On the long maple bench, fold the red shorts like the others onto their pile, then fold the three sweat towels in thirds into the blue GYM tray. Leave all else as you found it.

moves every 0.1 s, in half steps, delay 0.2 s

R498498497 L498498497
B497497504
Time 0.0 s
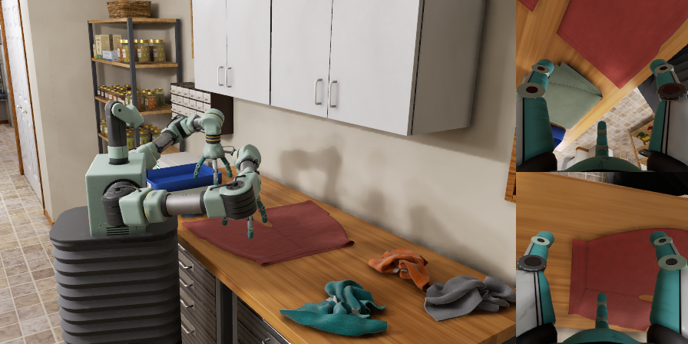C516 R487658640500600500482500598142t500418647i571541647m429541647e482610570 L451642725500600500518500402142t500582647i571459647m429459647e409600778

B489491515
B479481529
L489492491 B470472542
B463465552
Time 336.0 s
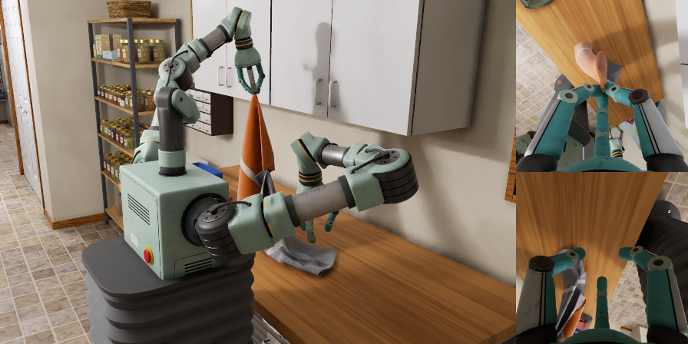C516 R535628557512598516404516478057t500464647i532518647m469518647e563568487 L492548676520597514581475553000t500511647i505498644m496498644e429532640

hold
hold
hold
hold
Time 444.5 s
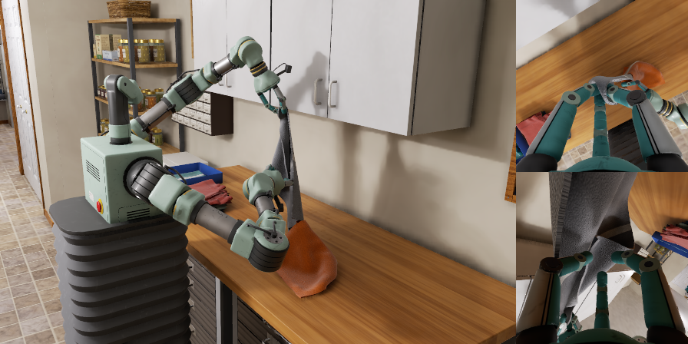C516 R515624661531518594405500531032t500476646i521512647m479512646e502633539 L517565680549587507549479416000t500509648i507496648m497494647e430549699

hold
R496498501
hold
hold
hold
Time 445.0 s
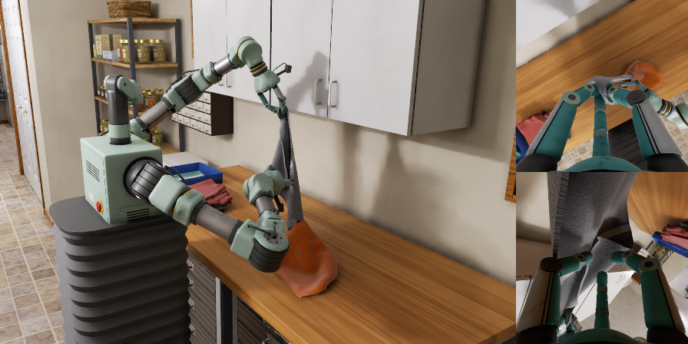C516 R515624661531518593405500531032t500476646i521512647m479512646e502634540 L517565679549587507549479416000t500509648i507496648m497494647e430549698

hold
hold
hold
hold
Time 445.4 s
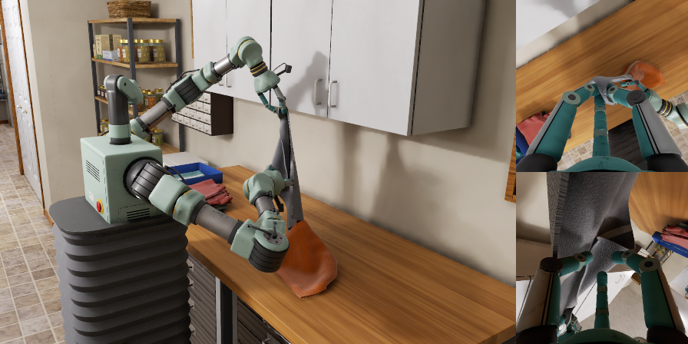C516 R515624662531518593405500531032t500476646i521512647m479512646e502634540 L517565680549587507549479416000t500509648i507496648m497494647e430549699

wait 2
R503498505t500495500i505502500m495503500
R509498509e499512513
R516500516e500520522
R519502521m498501500 L496498501
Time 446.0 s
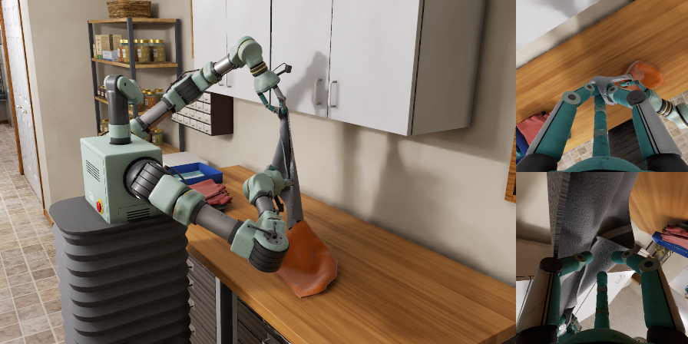C516 R515624661531518593405500531032t500476646i521512647m479512646e502634540 L517565680549587507549479416000t500509648i507496648m497494647e430549699

R519504523
R517500527
R513500530
R509502530
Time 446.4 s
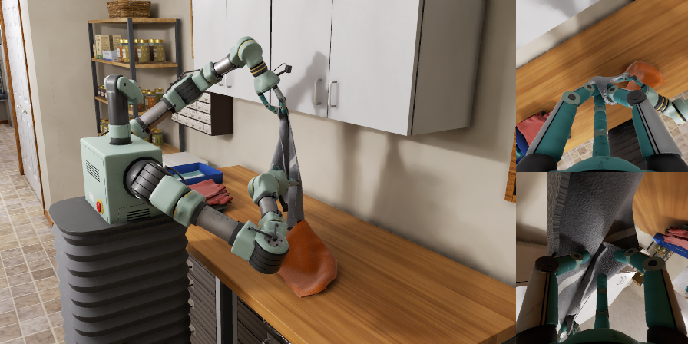C516 R519625665531518594405500531043t500471646i526514647m475515646e502637544 L517565680549587507549479416000t500509648i507496648m497494647e431549698

R505502528
R502500523
hold
hold
